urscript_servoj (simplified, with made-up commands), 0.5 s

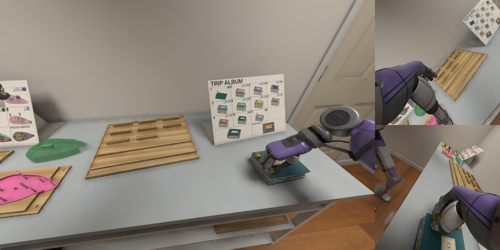R joints 98 57 -69 86 113 -79 -72, 503 -231 61, 0 0 -100, -10 99 0, 13, tips 15 33 123, 24 61 125, 6 61 125, -10 41 59. L joints 98 118 -22 125 116 -86 21, 290 380 362, 0 0 -100, -100 0 0, 96, tips 15 12 123, 21 -106 124, 4 -106 125, -13 -107 122. Torso joints 378. Base. Head 9 36. Camera 189 14 452, 79 13 -59, 16 -99 0
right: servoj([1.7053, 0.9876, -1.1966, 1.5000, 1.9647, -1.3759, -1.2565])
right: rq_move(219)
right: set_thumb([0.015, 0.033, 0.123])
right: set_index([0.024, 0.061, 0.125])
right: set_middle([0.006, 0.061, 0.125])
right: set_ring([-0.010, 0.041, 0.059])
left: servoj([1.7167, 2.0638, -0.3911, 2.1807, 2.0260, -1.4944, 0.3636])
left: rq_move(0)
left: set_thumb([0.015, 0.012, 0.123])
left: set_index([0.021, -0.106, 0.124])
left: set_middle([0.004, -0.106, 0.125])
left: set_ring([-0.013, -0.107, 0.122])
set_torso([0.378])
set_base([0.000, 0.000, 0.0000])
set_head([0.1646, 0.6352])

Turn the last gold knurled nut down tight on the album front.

right: servoj([1.6722, 1.2189, -1.2563, 1.9102, 1.5369, -0.9022, -0.2245])
right: rq_move(255)
right: set_thumb([0.017, 0.053, 0.116])
right: set_index([0.022, 0.052, 0.121])
right: set_middle([0.006, 0.051, 0.121])
right: set_ring([-0.010, 0.043, 0.056])
left: servoj([1.7165, 2.0640, -0.3881, 2.1795, 2.0273, -1.4962, 0.3634])
set_base([0.000, 0.000, 0.0001])
set_head([0.1627, 0.6353])
